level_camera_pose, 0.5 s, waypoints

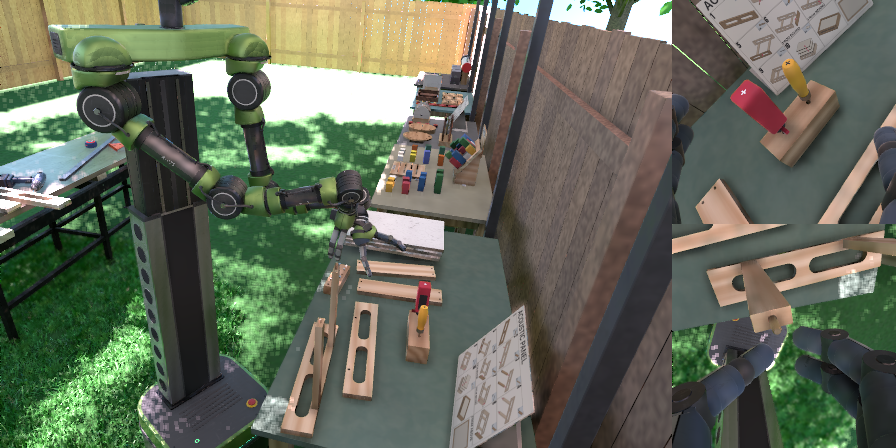R 41 710 1177, -18 97 -18, -24 -22 -95, 14, tips 0 -16 146, 12 15 146, -12 15 146. L 214 795 1293, 65 53 -55, -76 46 -45, 126, tips 0 75 146, 12 -74 147, -12 -73 147. Base. Camera 1867, 3 46 89, 100 -6 0
R510678544482597482476478405014t500500500i500500500m500500500 L554699573565553445424546455126t500500500i500500500m500500500 B500500500

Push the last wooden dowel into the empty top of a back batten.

R510678546482597482476478405014t500500499
